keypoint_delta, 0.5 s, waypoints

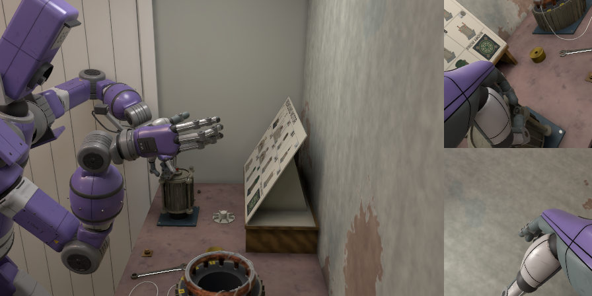R -49 257 861, 79 -18 59, 58 -10 -81, 96, tips 15 -12 123, 21 106 124, 4 106 125, -13 107 122. L -197 581 1278, -1 100 0, -84 -1 54, 9, tips 17 -29 107, 18 -64 108, 6 -43 74, -10 -40 66. Base. Camera 747, 0 35 94, 100 0 0

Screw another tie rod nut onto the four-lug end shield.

R500500500500501499500501499t500500500 L499500502504499475500499525t500500500i500500500m500500500r500500500 B500500500
